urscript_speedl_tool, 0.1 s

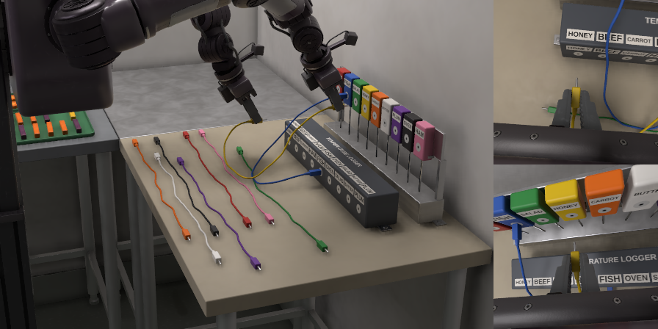R 209 632 1795, 39 87 31, 32 18 -93, 11. L 22 704 1897, 44 88 15, 32 0 -95, 11. Base. Camera 812, 0 40 92, 100 0 0

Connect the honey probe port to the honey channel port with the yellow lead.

speedl(in_tool([0.006, -0.004, 0.017, 0.00, 0.00, 0.00]), a=5) # right
rq_move(255) # right
speedl(in_tool([0.001, 0.000, 0.034, 0.00, 0.00, 0.00]), a=5) # left
rq_move(255) # left
set_base([0.000, 0.000, 0.00])
